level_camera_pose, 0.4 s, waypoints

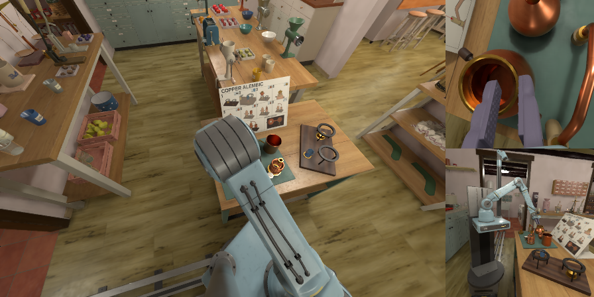R 51 648 405, 47 77 43, 68 0 -74, 20. Camera 1549, 0 84 54, 100 0 0
R513662351547577543568500426020

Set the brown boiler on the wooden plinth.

R513671353547577544568501426020
